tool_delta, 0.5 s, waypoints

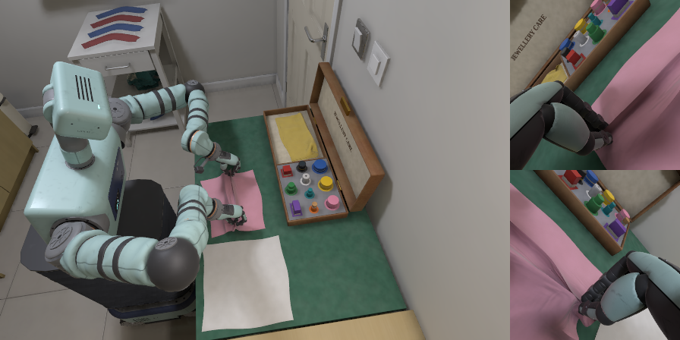R -118 846 431, 2 100 0, 99 -2 12, 0, tips 11 27 104, 15 37 103, 3 43 104. L -138 844 623, 0 100 0, -99 0 -12, 0, tips 12 -26 104, 17 -37 104, 4 -39 105. Base. Camera 883, -5 80 60, 100 7 0

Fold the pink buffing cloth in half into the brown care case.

R500507457502500499499t503513496i501493496m500499499 L500497458500500499500t502485496i499507496m500504498 B500500500
